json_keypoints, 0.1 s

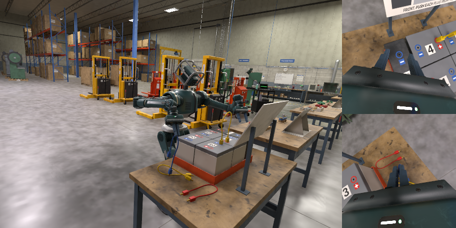R 475 -547 304, 60 -26 -75, -40 -91 0, 6. L 573 106 327, 54 -33 -77, -53 -85 -1, 50. Base. Camera 1212 -1338 665, -70 69 -22, 69 72 7
{"right": {"points": [402.7, -515.5, 394.5, 480.4, -535.4, 304.3, 470.0, -559.1, 304.3]}, "left": {"points": [507.7, 145.7, 419.7, 554.2, 76.4, 326.7, 591.5, 135.8, 327.6]}, "base": [0.0, 0.0, 0.000]}

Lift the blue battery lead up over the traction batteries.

{"right": {"points": [401.8, -514.8, 417.0, 478.6, -537.1, 326.9, 470.5, -555.7, 326.9]}, "left": {"points": [507.6, 145.8, 419.8, 554.1, 76.5, 326.8, 591.4, 135.8, 327.6]}}
